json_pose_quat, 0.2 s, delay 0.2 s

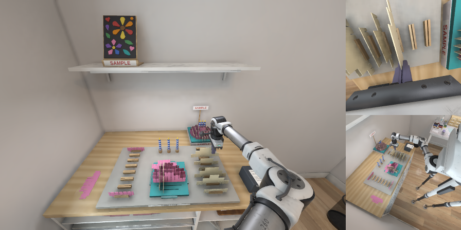R 784 -283 87, 0 -4 -100, 100 0 0, 0. Base. Camera 261 -3 656, 87 -3 -49, -4 -100 0
{"arm": {"position": [0.784, -0.283, 0.087], "rotation": [0.013, 0.708, 0.706, -0.012], "gripper": 0.000}, "base": [0.000, 0.000, 0.000]}

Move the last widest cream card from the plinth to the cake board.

{"arm": {"position": [0.784, -0.281, 0.082], "rotation": [0.011, 0.705, 0.709, -0.008]}}
